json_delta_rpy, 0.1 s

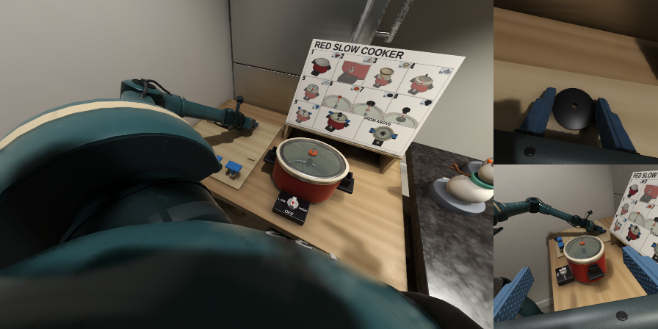R 521 -168 341, -17 97 -18, 99 17 0, 110. L 547 586 24, 79 23 -57, 28 -96 0, 49. Base. Head 50 49. Camera 79 60 504, 42 51 -75, 77 -64 0

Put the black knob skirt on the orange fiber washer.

{"left": {"position": {"x": -0.5, "y": -0.6, "z": 1.1}, "grip": 0.35}}
